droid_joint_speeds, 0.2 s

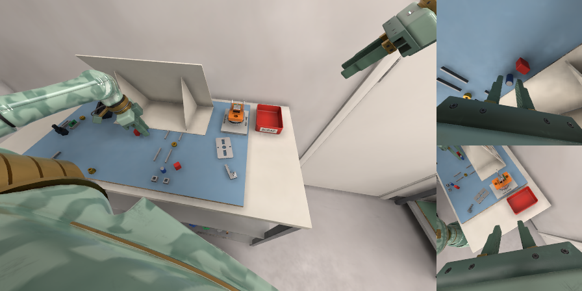R joints 118 11 -95 40 -85 106 -92, 632 -54 302, -1 50 -87, 100 1 0, 36. L joints 126 105 -125 111 113 -85 -8, 361 502 38, 19 -16 -97, 64 77 0, 27. Torso joints 288. Base. Head 30 52. Camera 151 38 467, 53 31 -79, 50 -86 0

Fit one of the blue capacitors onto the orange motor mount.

[0.00, 0.00, 0.00, 0.00, 0.00, 0.00, 0.00, 0.68, 0.00, -0.01, -0.01, -0.01, 0.00, 0.01, -0.01, 0.93, 0.000, 0.000, 0.000, 0.00, 0.00, 0.00]
